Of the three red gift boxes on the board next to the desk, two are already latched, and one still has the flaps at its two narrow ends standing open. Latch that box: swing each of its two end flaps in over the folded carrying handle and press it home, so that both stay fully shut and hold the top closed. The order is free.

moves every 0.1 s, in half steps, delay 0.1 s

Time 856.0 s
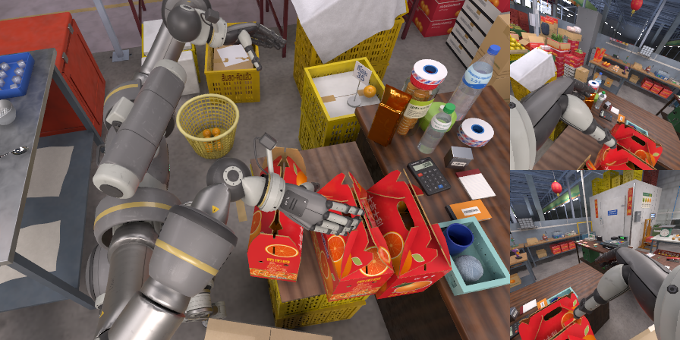C556 R529641328568563537562477425081t513490603i518589604m503590605r489590602l476588586e443643265 L503632420571552452442503418081t513510603i518411604m503410605r489410602l476412586e446641493

hold
R496510500501496502500 L501510502500504500500
R488526497502490504500 L503528505499510503500
R480546494503480507500 L505552511496516506500
R473564491504472509500 L507570514495522509500
R469576491503468512500 L510582517495528509500
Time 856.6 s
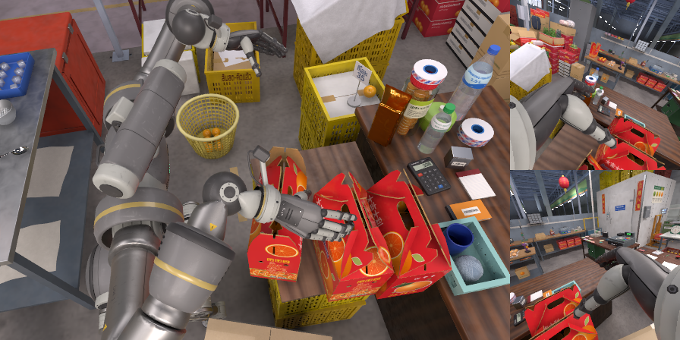C556 R526648327562564545571481432081t513490603i518589604m503590605r489590602l476588586e443651261 L504640421564554445435500424081t513510603i518411604m503410605r489410602l476412586e445647497

R464580490504466513500 L510586517495530509500e463572547
R463580491506466513500 L510588520496530511500
R464580489506466513500 L510588520496528511500
R466580490504466513500 L510588520495528509500
R466582490504466513500e500642529 L510588520495530509500
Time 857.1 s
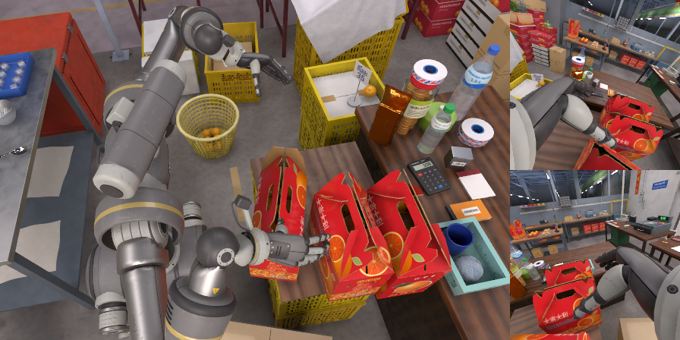C556 R515670325537567564590492457081t513490603i518589604m503590605r489590602l476588586e447691255 L506663425542556429418491444081t513510603i518411604m503410605r489410602l476412586e436666508

R464582490504466513500 L510588520495530509500
R464582490504466513500 L511588519496528511500
R467582491504466513500 L511588519496528511500
R467582491504466513500 L510590517495530509500
R466580494506466513500 L510588515495530509500e484524503
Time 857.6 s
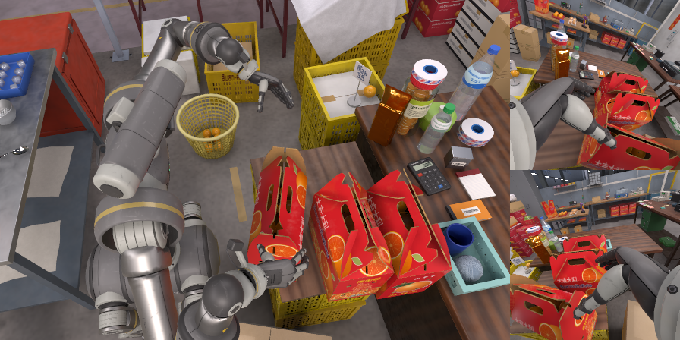C556 R505692323506566575599505487081t513490603i518589604m503590605r489590602l476588586e444725265 L508687430516556418407481469081t513510603i518411604m503410605r489410602l476412586e426680513

R465580497506464513500 L511590513496528511500e496520502
R466582499504464513500 L510590511498528510500
R469584499503466512500 L511590508497530508500
R470578503503468512500 L510584506497528508500
R471570505503470512500 L506576504497526508500
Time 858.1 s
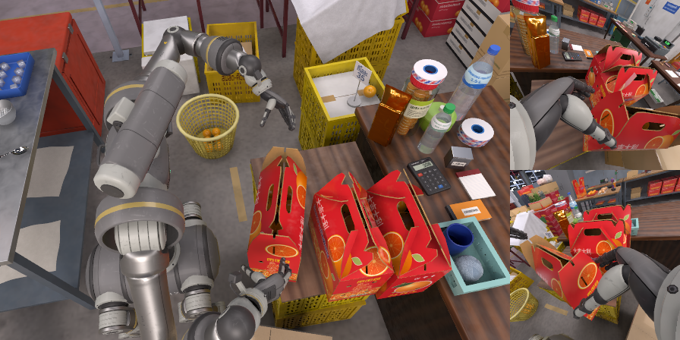C556 R495714323475561575597516519081t513490603i518589604m503590605r489590602l476588586e433742275 L510711433489553416404472495081t513510603i518411604m503410605r489410602l476412586e426687514

R478556504503476510500e462500500 L505562502496520506500
R484542503503482505500e467490491 L504548500498516505500
R488524503502490504500 L500528500
R496512502
L503502501500500500500
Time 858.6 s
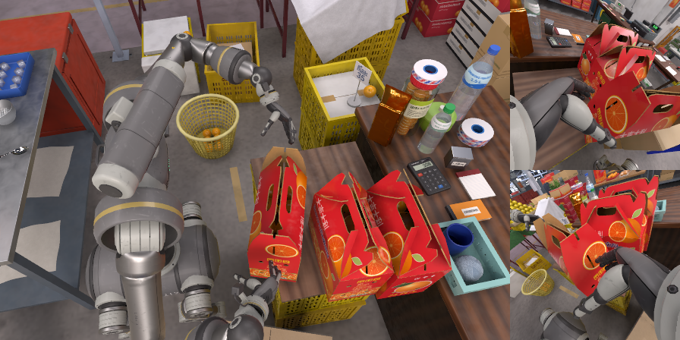C556 R489725324458557571591521536081t513490603i518589604m503590605r489590602l476588586e425744277 L510724433474550417406467510081t513510603i518411604m503410605r489410602l476412586e431692512

L500498500
hold
R500502504 L497502495
R500506513 L494506483
R500510522 L491512471
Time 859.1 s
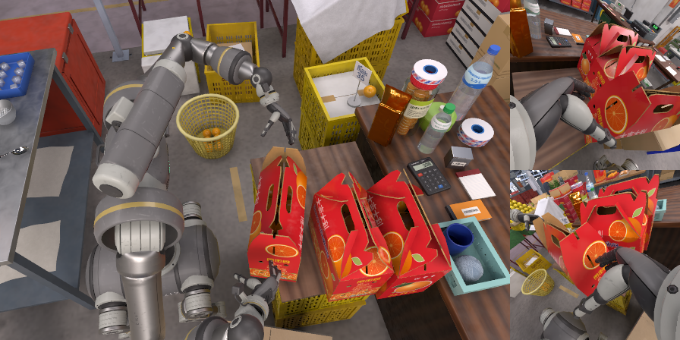C556 R489725325459557571591521536081t513490603i518589604m503590605r489590602l476588586e425744277 L510724432474550417406467510081t513510603i518411604m503410605r489410602l476412586e431693512

R500516527500498500500 L487516464
R499518529 L485516460
R499518531 L485516459
R498516532 L486518458
R498516532 L486518458
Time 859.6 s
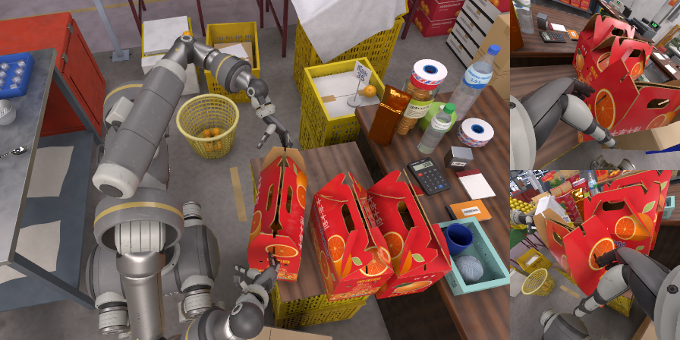C556 R489730332458557570591521537081t513490603i518589604m503590605r489590602l476588586e424746279 L506728422474550417406467510081t513510603i518411604m503410605r489410602l476412586e434694511

R499516531 L488516461e518500496
R503514530 L491514467
R505510529 L495510471
R503506525 L496506473
R503504521 L496504478
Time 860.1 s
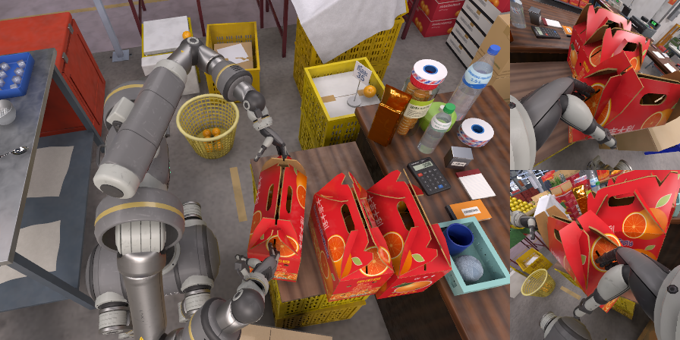C556 R490733340458557570591521537081t513490603i518589604m503590605r489590602l476588586e425748281 L504732413474550417406467510081t513510603i518411604m503410605r489410602l476412586e438695509

R504504518 L498504481
R502506514 L498506486
R502506513 L499508489
R500506509 L498508492
R501506506 L499506494
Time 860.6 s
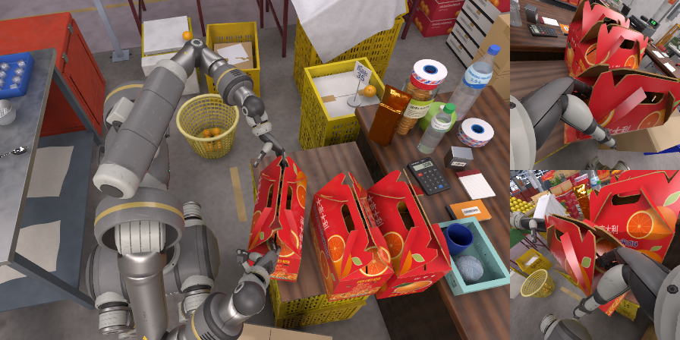C556 R491734344458557570591521536081t513490603i518589604m503589605r489590602l476588586e426749282 L503733409474550417406468510081t513510603i518411604m503411605r489410602l476412586e441696508

R499506507
Rm500503500
L497504495
hold
Rm501505500r500501500 Lm500499501
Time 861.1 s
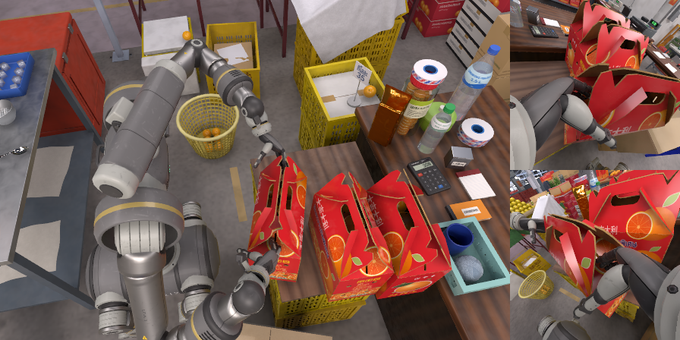C556 R491735345460558571591521535081t513490603i518589604m503587605r489589602l476588586e426749283 L503733409475551417406468509081t513510603i518411604m504411605r489410602l476412586e442696508

hold
R504496494m501506500 L502498508m500498501
R516482477r500502499 L508486527
R530464457m500503500r500501500e537480480 L516466552m499500500
R539448437m499498500e547470473 L522452574
R541440429r500499500e549462468 L525448584
